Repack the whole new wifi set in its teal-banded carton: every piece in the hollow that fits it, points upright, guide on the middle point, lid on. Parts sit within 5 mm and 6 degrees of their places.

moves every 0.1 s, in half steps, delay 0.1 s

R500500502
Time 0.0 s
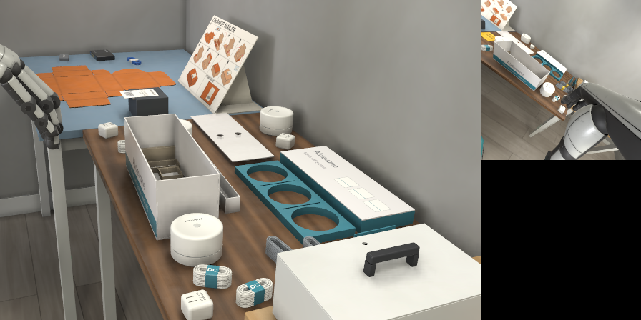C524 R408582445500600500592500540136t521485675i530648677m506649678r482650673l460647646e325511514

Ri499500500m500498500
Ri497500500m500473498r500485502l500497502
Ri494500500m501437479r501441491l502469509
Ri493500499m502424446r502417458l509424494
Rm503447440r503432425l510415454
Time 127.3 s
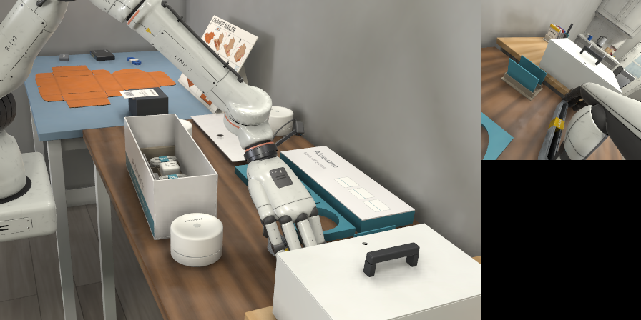C524 R529650483505600503547500412136t522481671i530654673m506652675r483649672l461644647e420526517

R484408518500484500500
R472406530502472498500
R462414542502462498500
R455422551504454498500
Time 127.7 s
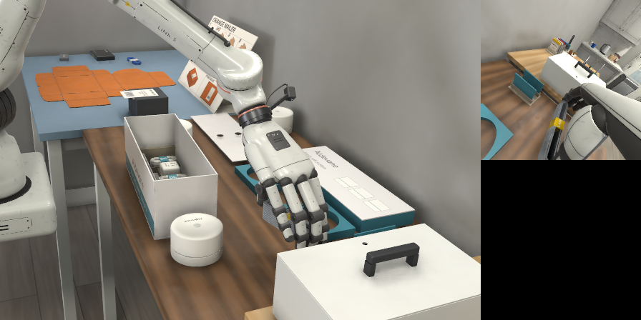C524 R525631488506600504560500420136t522481671i530654673m506652675r483649672l461644647e404517519

R451440555504450498500
R451456553504452500500
R455470549504456500500
R463478544504460500500
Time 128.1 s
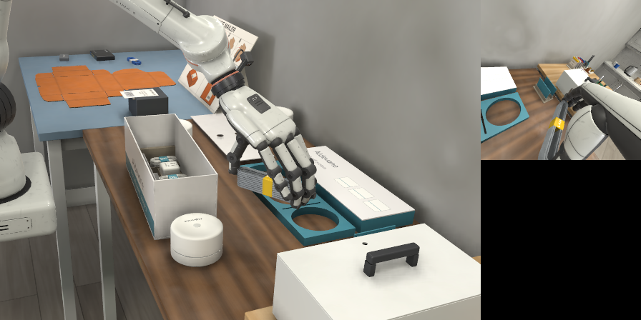C524 R516619500505600507584500446136t522481671i530654673m506652675r483649672l461644647e387512520

R466486540506462500500
R466490538506466500500
R468496536504468500500
R470496538504466500500
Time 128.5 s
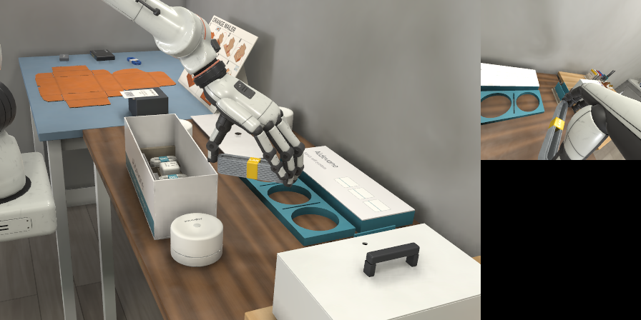C524 R508616509503599510596500472136t522481671i530654673m506652675r483649672l461644647e379511521

R468498538506466500500
R466498542506464502500
R461500546504460502500
R459500548504456502500
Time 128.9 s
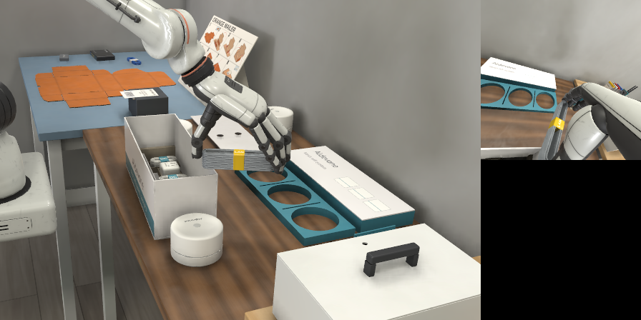C524 R501616518500599513600500499136t522481671i530654673m506652675r483649672l461644647e374510521

R455502551506452502500
R453500557508450502500
R453500559508448504500
R453500559506448504500
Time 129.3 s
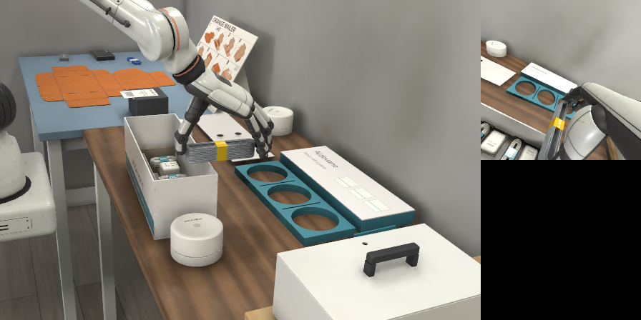C524 R491616530495599514594500535136t522481671i530654673m506652675r482649672l461644647e373510521

R451500561506448504500
R451500561506448506500
R453500559506448506500
R453502561504448506500
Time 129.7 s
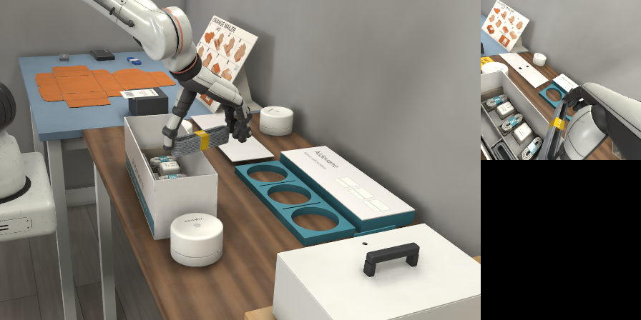C524 R480616543487598512573501569136t522481671i530654673m506652675r482649672l461644647e376511521

R451502559504448506500
R451500561504446508500
R451500561504448508500
R451502563504448506500
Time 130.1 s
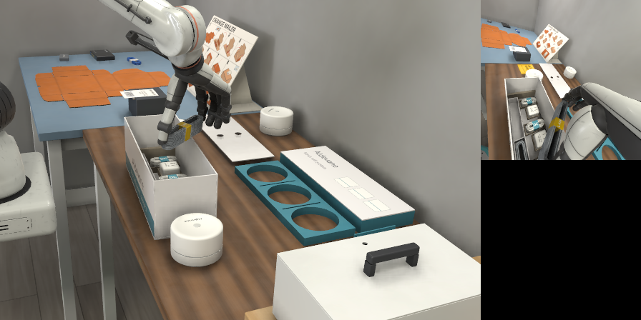C524 R470616556480598507540501592136t522481671i530654673m506652675r482649672l461644647e381511522

R449500563502448506500
R451500561502450508500
R451500561502448508500
R453502557500450506500
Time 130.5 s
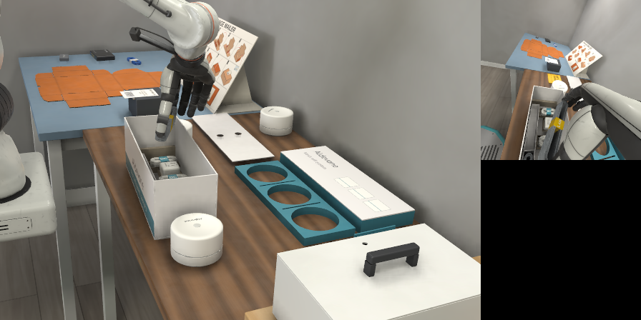C524 R459616569476597499502502600136t522481671i530654673m506652675r482649672l461644647e387512525

R461502548500462506500
R474500532500474506500
R484500518502484504500
R492500508502494502500
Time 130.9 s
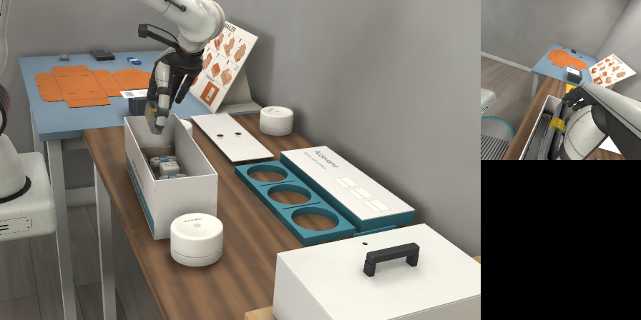C524 R452616578475596491475502597136t522481671i530654673m506652675r482649672l461644647e390513528

R496500502
R498498500500500502500
hold
hold
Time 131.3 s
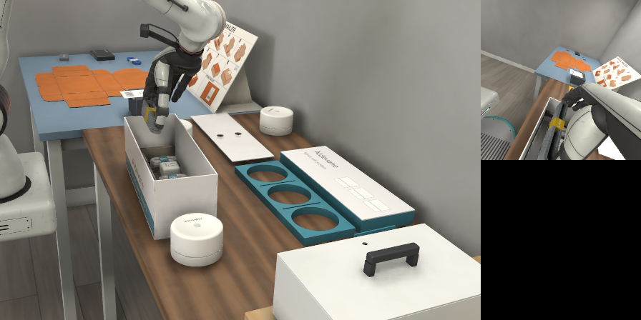C524 R451616578474596491473501596136t522481671i530654673m506652675r482649672l461645647e391513528

hold
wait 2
R484504494502500498500
R470510488502498496500
R468518486502498494500
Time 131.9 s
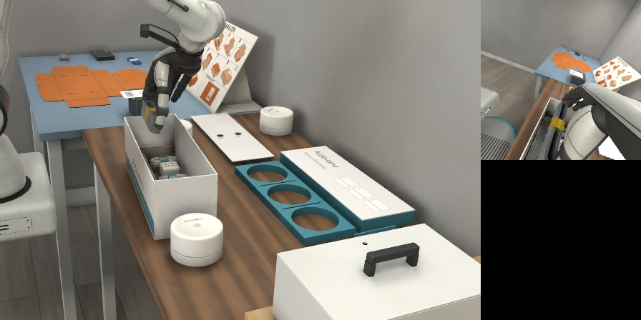C524 R449617578475596492473501596136t522481671i530654673m506652675r482649672l461645647e388512527

R476530490
R486554494
R494574498
R498582498
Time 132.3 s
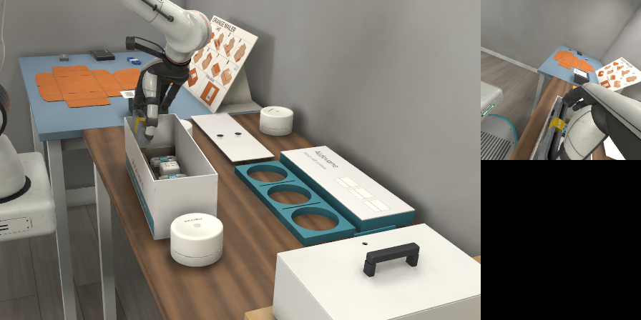C524 R445626576477597492472501596136t522481671i530654673m506652675r482649672l461645647e390513528

R500578498
R500560498
R498542500
R498526498
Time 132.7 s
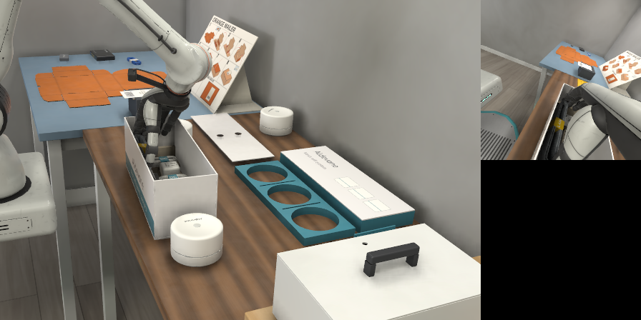C524 R445642576476597492472501596136t522481671i530654673m506651675r482649672l461645647e398515530

R500518498
R502510500
R506504502502500498500
R504500500502500496500
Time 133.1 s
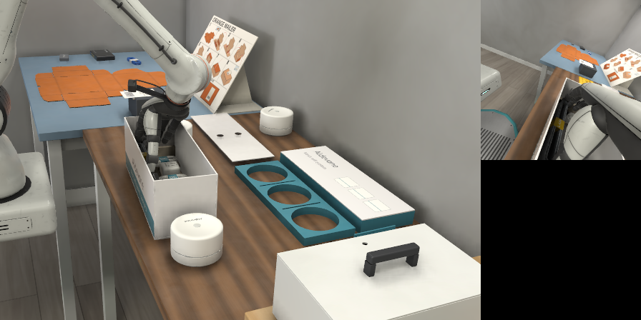C524 R446646576477597492472501596136t522481671i530654673m506652675r482649672l461645647e400516530

R500500498502500492500
R496500498504500488500
R494502498504500486500
R492502496504500486500
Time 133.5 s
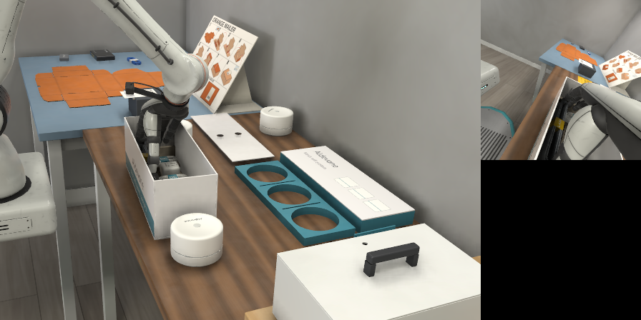C524 R446646576483598495473501596136t522481671i530654673m506652675r482649672l461645647e396515529

R492502496506500486500
R490506496506500484500
R490508496504500486500t499503501i500496502l500501499
R494504498502498492500t500501500i500499500l500501500
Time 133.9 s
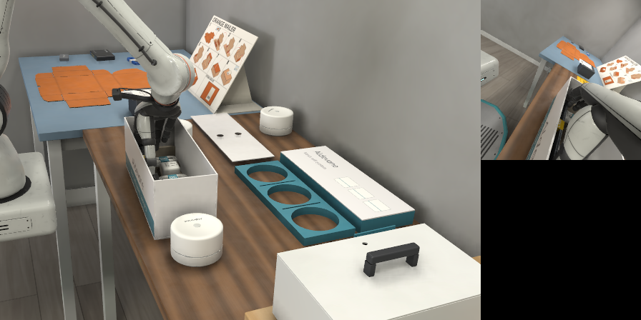C524 R445648576494600498473500596136t522481671i530654673m506652675r482649672l461645647e390513528

R498500500502498496500t500499500i500500499m500501500
Rt500499499i500500499m500501499r500501500
hold
Rr500501500
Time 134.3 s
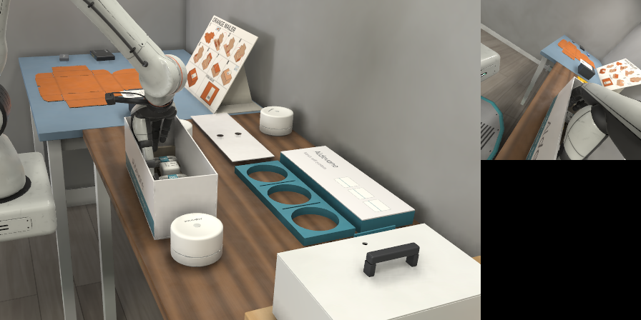C524 R445648576497600499472500596136t521479671i530655672m506652675r482650672l461646647e389513527

Rl500499500
R500496498
R500482498l500501500
R500462498
R498436500i500499501
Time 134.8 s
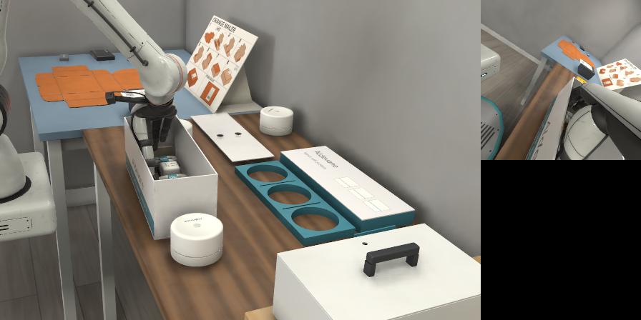C524 R445646576497600499472500596136t521479670i530655672m506652674r482651672l460646646e386512526

R498416500t501501501
R498404500i499499501
R500402500500502502500t501502501i499498501
R502410504500516502500
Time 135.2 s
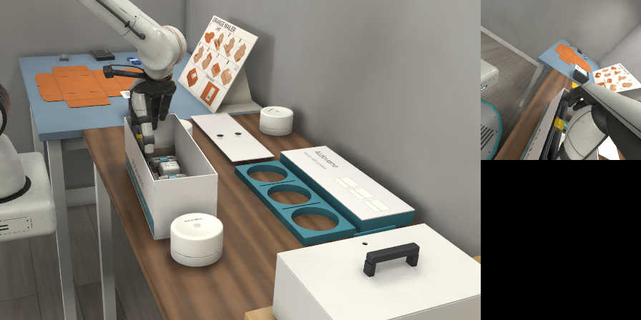C524 R445628576498600500472500596136t522479671i530656673m506652674r482651672l461646646e374510523

R506424512498532502500t500502500
R508454520500548500500
R510482524500560498500i500497501
R510494524500564498500t499502500
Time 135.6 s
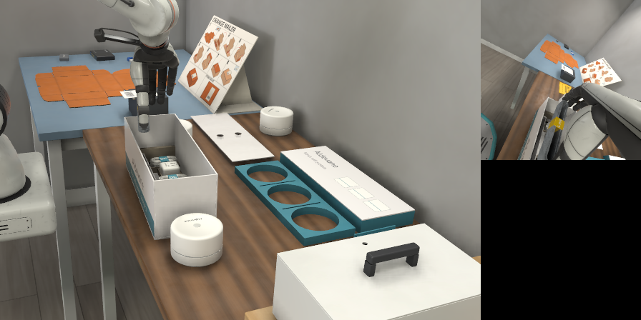C524 R446614579498600500500500600136t522479671i529656673m506652674r482651672l461646646e360511519

R510496524502562498500
R508496522502554498500
R506496520502548496500
R506496518500542496500i501497501
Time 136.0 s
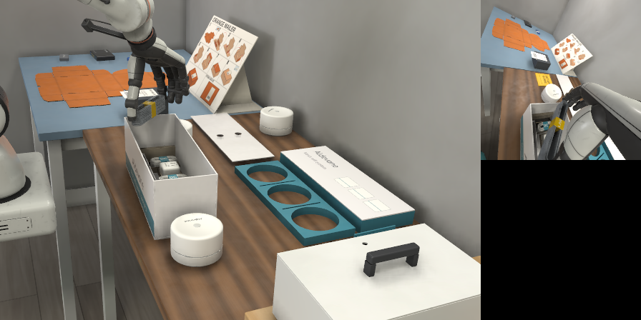C524 R448614585497600500543501590136t522480670i530656673m506652674r482651672l461646646e351513514

R506496516500540496500t500501501
R506496514500536498500
R504498512500530498500i500497500
R504498512500528498500
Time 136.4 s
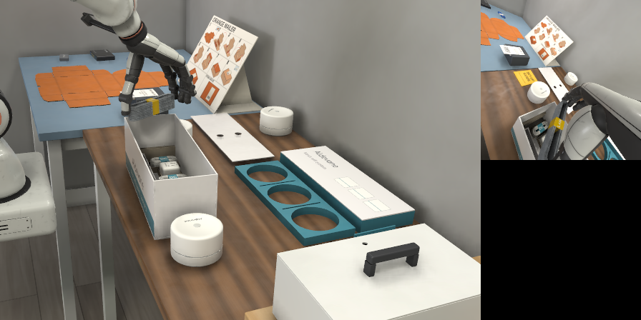C524 R450613588498600500568501574136t521479671i531655673m506652674r482651672l461646646e350514510

R504496512500528498500
R504496512500528498500
R504498512500526498500i499498501
R504498512500528498500t500502500
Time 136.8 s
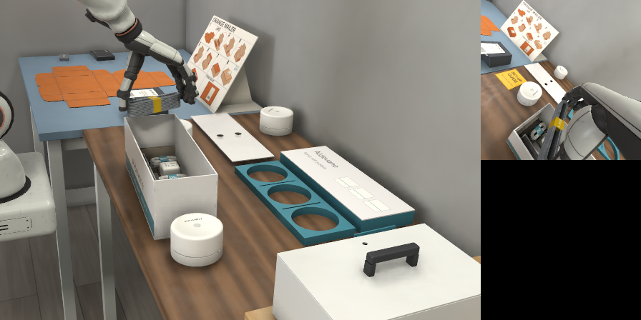C524 R451613591499600500582501557136t521479671i531654672m506652674r482651672l461646646e351514507

R506498512500530500500i499498501
R506498514500532500500
R506498516500538500500
R508496520500546500500i500498501
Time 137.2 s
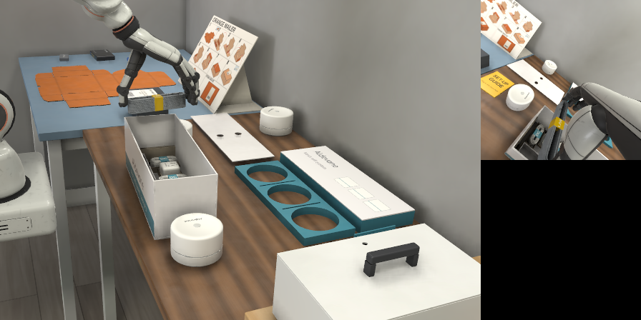C524 R452613594499600500593501536136t522479670i530655672m506652674r482651672l461646646e356512508

R510496522498554500500t500502501
R510498522498552498500
R508498518498540500500
R504500510498524500500
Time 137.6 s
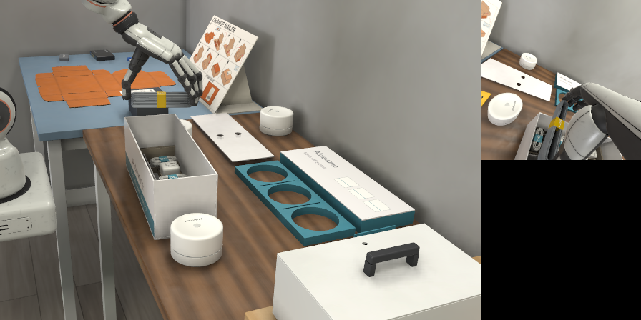C524 R454612598500600500600500499136t522480671i530655672m506652674r482651672l461646646e365511516

hold
Rt500501500
hold
hold
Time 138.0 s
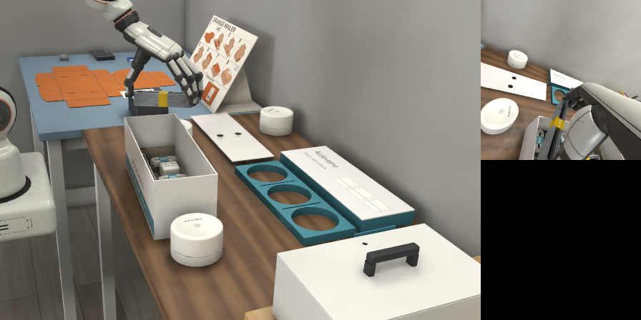C524 R455612599500600499600500492136t522479671i530655673m506652674r482651672l461646646e367511518

hold
Rt500495499i500502500m500499503r500498500
Ri500503499
Rm500497503
Rt500501501i500498501m499500500l500501500
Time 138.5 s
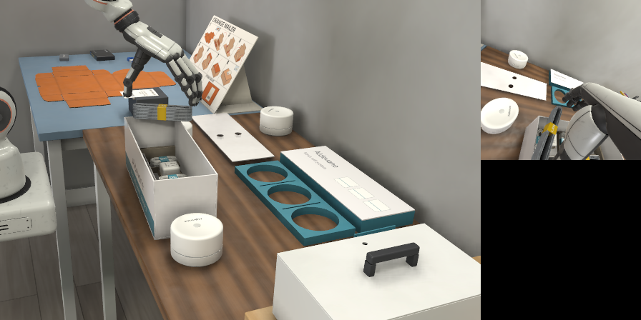C524 R455612599500600499600500492136t521474670i530658672m506651677r483649672l461646646e367511518

Rt500506502i500495502m500499499
Rt500505503i500495503m500498500
Rt500504503i500496503m500497501
Rt500503502i500496502
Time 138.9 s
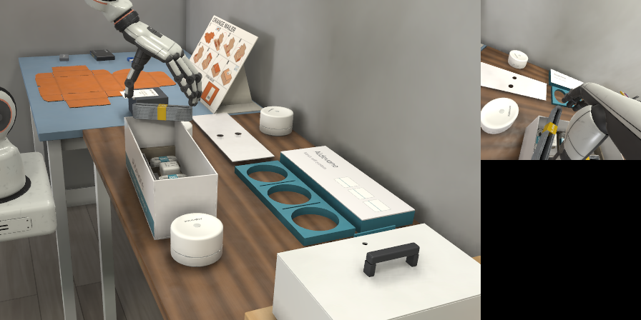C524 R455612599500600499600500492136t521479673i530653675m506649677r483649672l461645647e367511518

Rt500505503i500495503
Rt500503501i500497501m500499500
Rt500506501i500497501m500498500
Rt500501500i500502499m500500501
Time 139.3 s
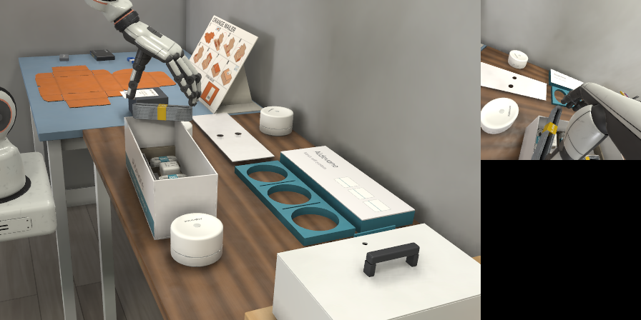C524 R455612599500600499600500492136t522485675i530648677m506647678r483649672l461645647e367511518

Rt500500501i500500501m500501500
Ri500499501
hold
Ri500499500
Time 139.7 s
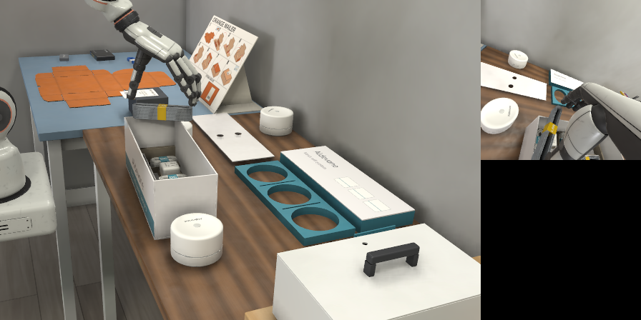C524 R455612599500600499600500492136t522485675i530647677m506648678r483649672l461645647e367511518

hold
hold
hold
Ri500499501
Ri500501500
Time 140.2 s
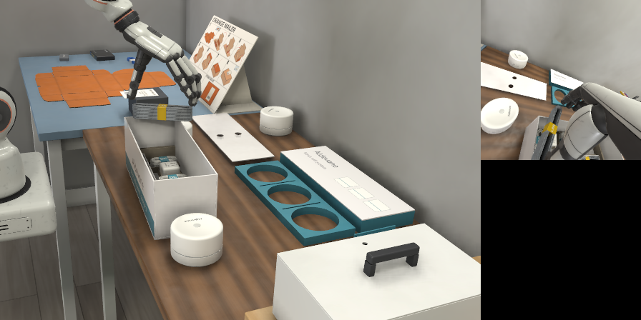C524 R455612599500600499600500492136t522485675i530647677m506648678r483649672l461645647e367511518

R500500496
hold
hold
R500498492504482500500
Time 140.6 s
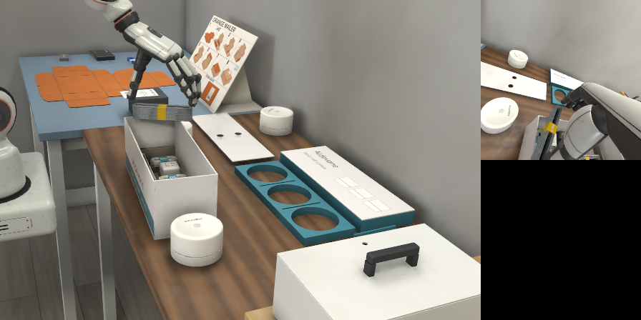C524 R455612599500600499600500492136t522485675i530648677m506648678r483649672l461645647e366511518

R498500484506464502500
R496500478506456502500
R498502478506454500500
R498500480506458500500
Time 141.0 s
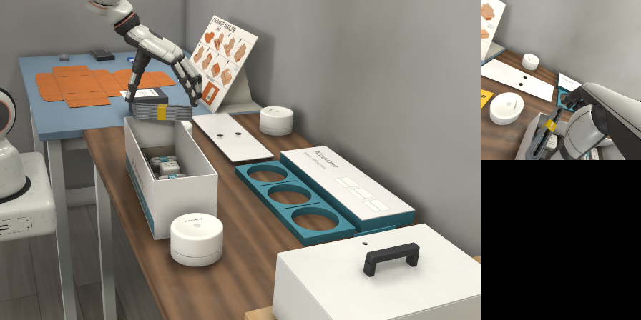C524 R454613596498600502598501519136t522485675i530648677m506648678r483649672l461645647e359512510

R500500482506464500500
R500500484506470500500
R500500486504474502500
R500500486504476502500
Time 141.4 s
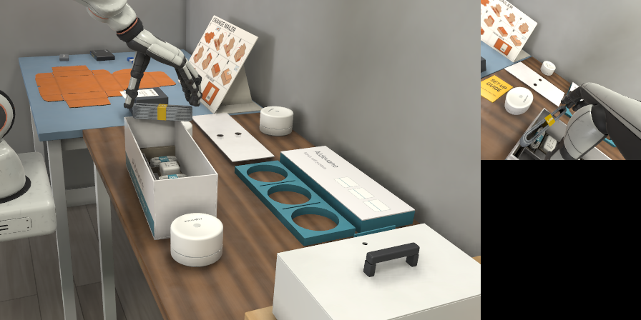C524 R453614593497600505590501544136t522485675i530648677m506648678r483649672l461645647e354513509

R502500488504476502500
R500500488502476502500
R500500488502476502500
R500500488504474502500
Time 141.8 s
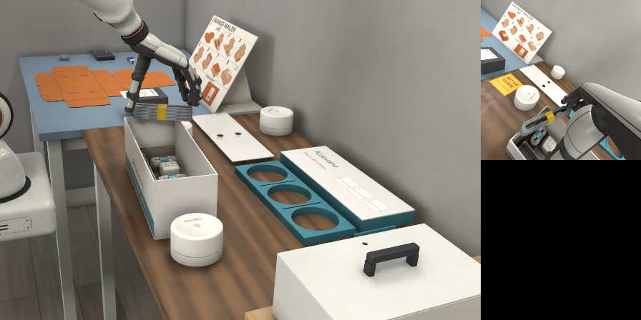C524 R453614591494600506580501560136t522485675i530648677m506648678r483649672l461645647e352513512

R500502486504472502500
R500504486502470504500
R500504484502466504500
R500504482502460504500
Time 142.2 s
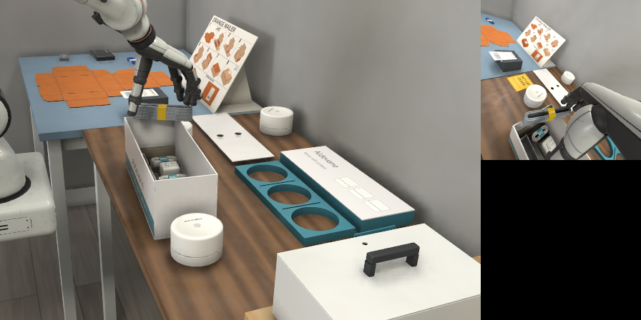C524 R453614588491599507564501577136t522485675i530648677m506648678r483649672l461645647e355512516

R500504482502454506500
R500504480502450508500
R498506480502448508500
R496508480500448510500m501498501
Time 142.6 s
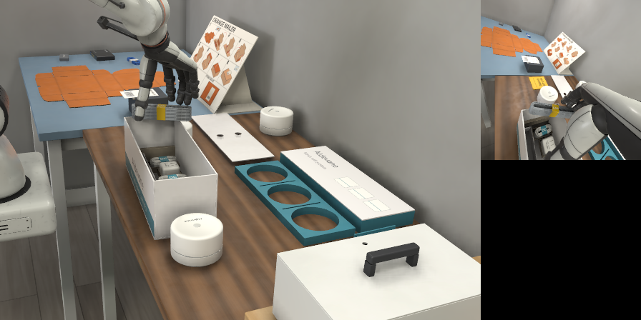C524 R453614585486599506534499594136t522485675i530648677m505649677r483649672l461645647e367510521

R496508480498448510500
R496510480496446510500
R496510480496448510500
R496512482494456510500m501496501
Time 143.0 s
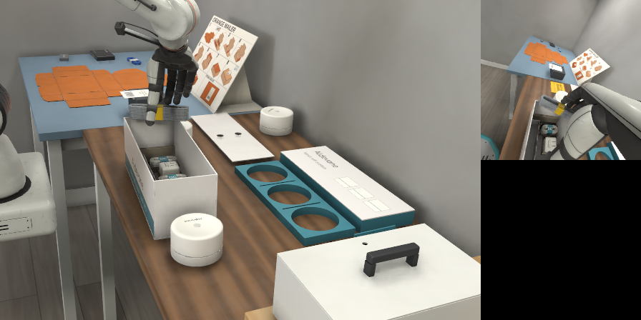C524 R452614581481598501495498600136t522485675i530648677m505650678r483649672l461645647e382511525

R494512484492466508500
R492510488492478506500m502495501
R492510492492486504500m502494501
R494510494
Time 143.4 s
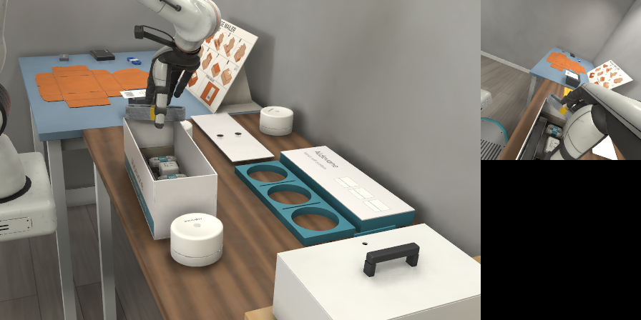C524 R452615579478598497475497597136t522485675i530648677m505650677r482649672l461645647e388512527

R496510494490494502500m501494502
hold
Rm501494502
hold
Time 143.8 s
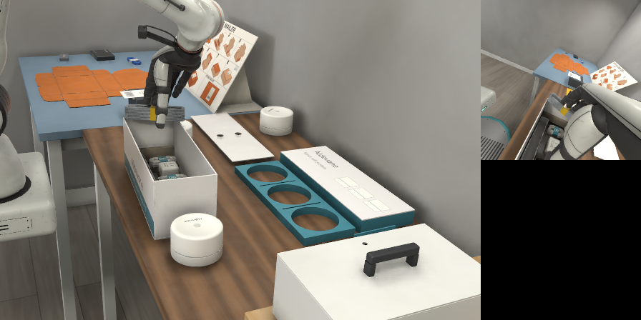C524 R452615579478597496473497596136t522485675i530648677m506649677r482649672l461645647e389513527

hold
hold
R496496496496498500500m500494502
R496478496498500500500m500493502
R498450498m500497501
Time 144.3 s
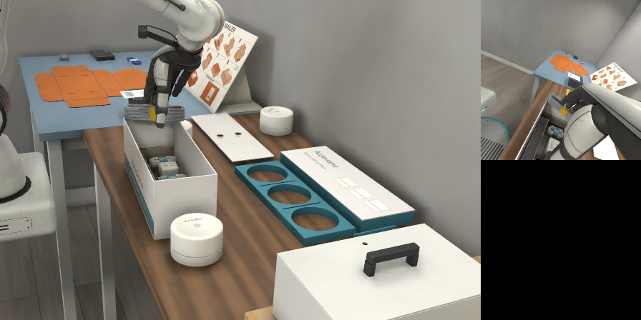C524 R452613578477597497473497596136t522485675i530648677m506644679r482649672l461645647e388512527

R498434502498506500500t500496499i500503499m500507498r500504499l499505497
R498448508498530496500t500491495i500510495m499514494r500510496l499509494
R496472514498556494500t500486492i500514492m499517491r500510494l501509494
R492488518498568494500t497488493i500509494m500513493r500509494
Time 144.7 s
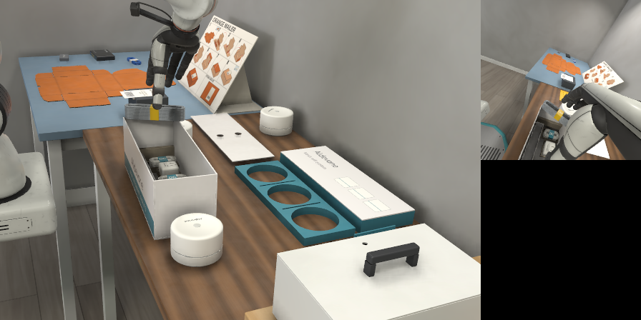C524 R452602581479598500494498600136t522475670i530657673m506656674r482657669l461651643e377511524

R492498520498570494500t498493496i500506496m500507496r500507495l500506496
R492500520498566492500t498497498i500502498l499506496
R492500520498564492500t500499498r500502499l498506495
R494500518498556492500t502501499
